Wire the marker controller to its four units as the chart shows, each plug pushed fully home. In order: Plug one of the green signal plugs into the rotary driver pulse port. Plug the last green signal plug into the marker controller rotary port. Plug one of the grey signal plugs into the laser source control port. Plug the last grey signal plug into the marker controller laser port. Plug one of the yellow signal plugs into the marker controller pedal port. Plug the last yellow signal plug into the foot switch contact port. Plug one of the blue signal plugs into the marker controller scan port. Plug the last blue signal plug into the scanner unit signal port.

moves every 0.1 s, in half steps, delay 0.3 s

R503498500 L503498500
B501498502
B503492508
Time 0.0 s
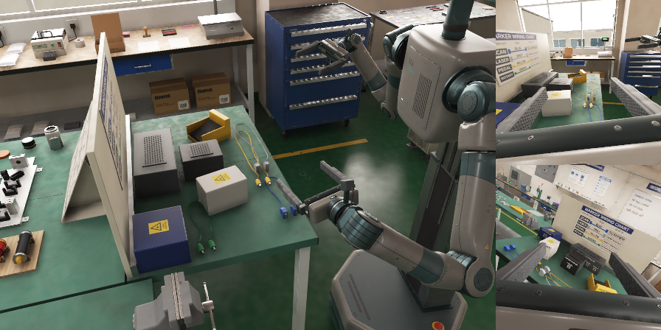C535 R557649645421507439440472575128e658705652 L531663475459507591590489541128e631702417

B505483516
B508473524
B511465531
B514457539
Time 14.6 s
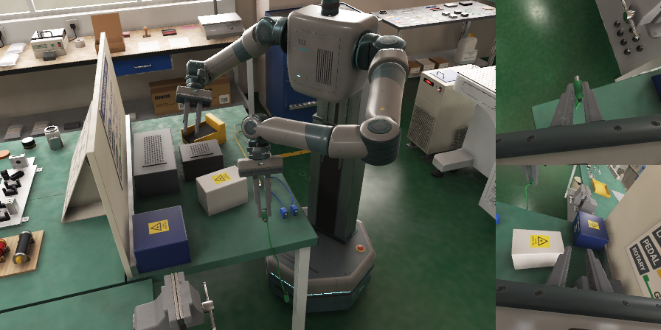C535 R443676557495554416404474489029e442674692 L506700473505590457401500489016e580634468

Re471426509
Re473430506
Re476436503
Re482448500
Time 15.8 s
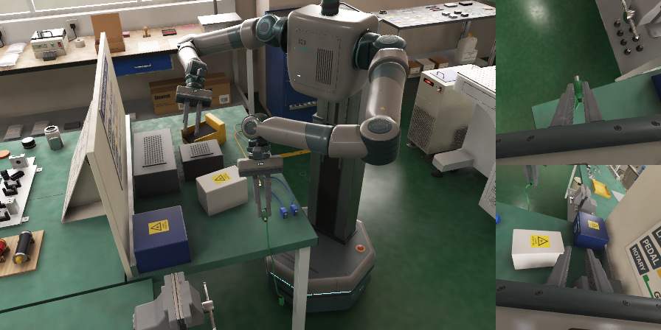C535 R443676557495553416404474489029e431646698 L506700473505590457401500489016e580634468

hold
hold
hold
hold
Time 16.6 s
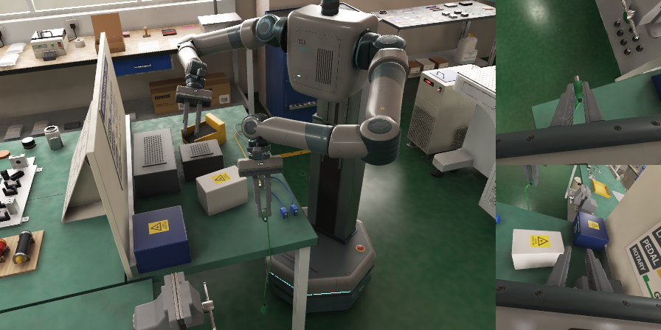C535 R443676557495553416404474489029e431646698 L506700473505590457401500489016e580634468

hold
hold
hold
hold
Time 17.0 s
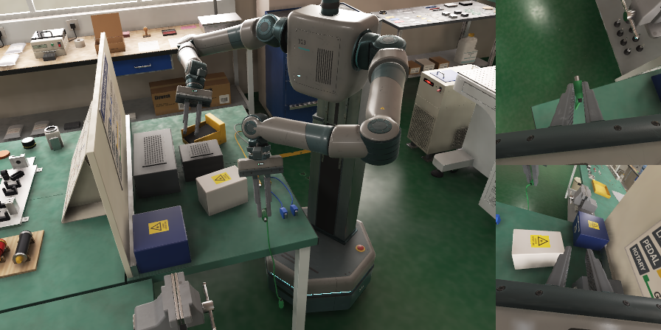C535 R443676557495553416404474489029e431646698 L506700473505590457401500489016e580634468

hold
hold
hold
hold
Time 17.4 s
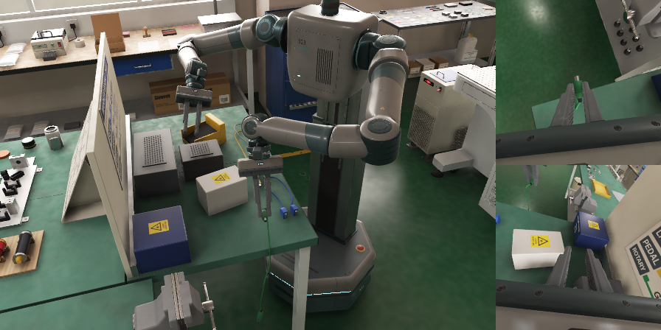C535 R443676557495553416404474489029e431646698 L506700473505590457401500489016e580634468

hold
hold
hold
hold
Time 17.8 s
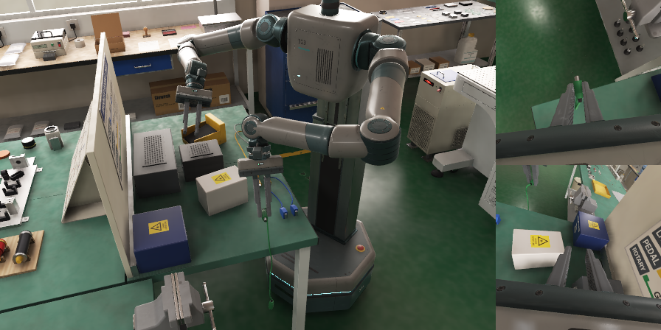C535 R443676557495553416404474489029e431646698 L506700473505590457401500489016e580634468

hold
hold
hold
hold
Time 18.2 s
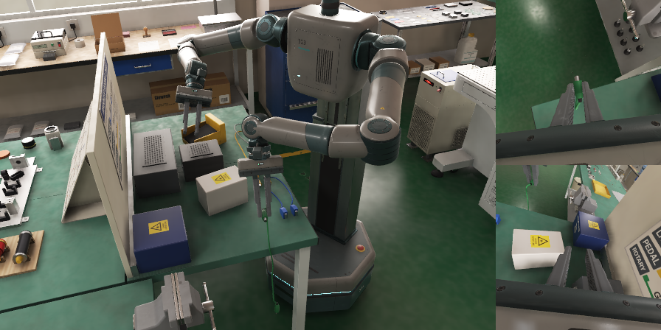C535 R443676557495553416404474489029e431646698 L506700473505590457401500489016e580634468

hold
hold
hold
hold
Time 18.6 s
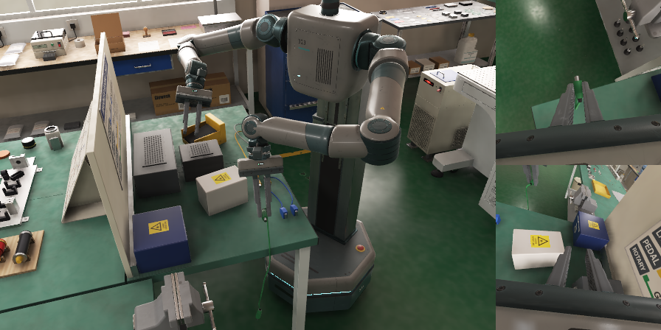C535 R443676557495553416404474489029e431646698 L506700473505590457401500489016e580634468

hold
hold
hold
hold
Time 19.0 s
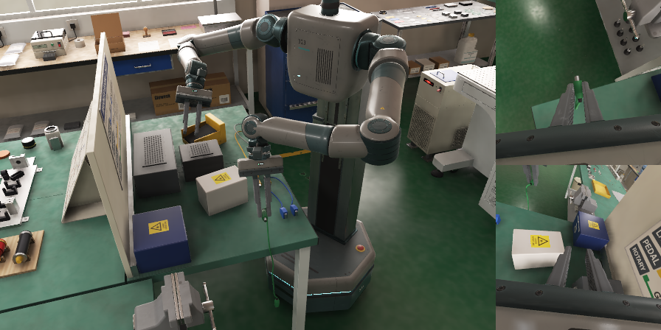C535 R443676557495553416404474489029e431646698 L506700473505590457401500489016e580634468

hold
hold
hold
hold
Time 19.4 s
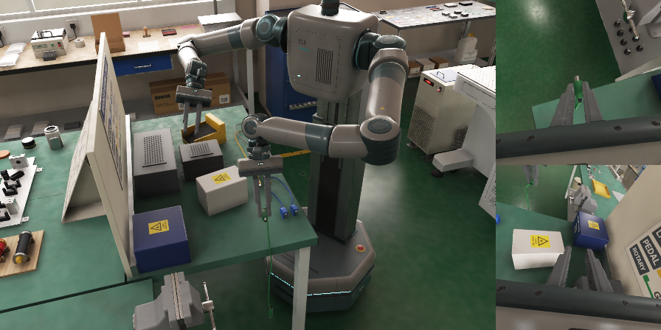C535 R443676557495553416404474489029e431646698 L506700473505590457401500489016e580634468

hold
hold
hold
hold
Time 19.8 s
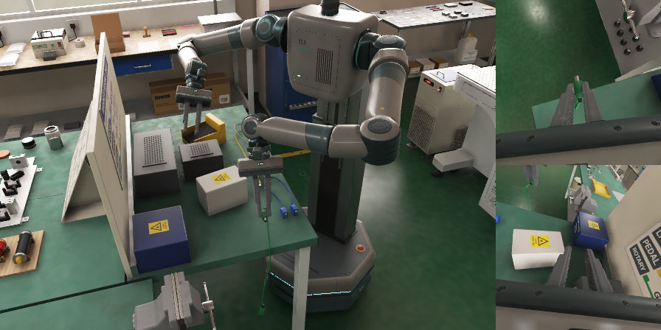C535 R443676557495553416404474489029e431646698 L506700473505590457401500489016e580634468

hold
hold
hold
hold
